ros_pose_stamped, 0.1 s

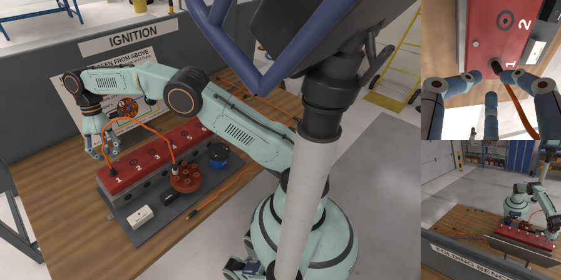R 556 246 1023, -26 17 -95, -82 48 31, 28, tips 0 -22 147, 19 11 147, -18 11 146. Base. Camera -58 472 1621, 43 -58 -69, -80 -60 1
pose: {position: {x: 0.5561, y: 0.2457, z: 1.0235}, orientation: {x: 0.488, y: -0.858, z: -0.142, w: 0.072}}
gripper: {position: 0.0277}
thumb: {thumb_x: 0.0000, thumb_y: -0.0218, thumb_z: 0.1466}
index: {index_x: 0.0190, index_y: 0.0114, index_z: 0.1468}
middle: {middle_x: -0.0184, middle_y: 0.0113, middle_z: 0.1464}
base: {forward: 0.0000, left: 0.0000, turn_left: 0.000}

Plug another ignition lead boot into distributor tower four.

pose: {position: {x: 0.5560, y: 0.2458, z: 1.0235}, orientation: {x: 0.488, y: -0.858, z: -0.142, w: 0.072}}
gripper: {position: 0.0284}
index: {index_x: 0.0189, index_y: 0.0117, index_z: 0.1467}
middle: {middle_x: -0.0186, middle_y: 0.0113, middle_z: 0.1463}
base: {forward: 0.0000, left: 0.0001, turn_left: 0.000}
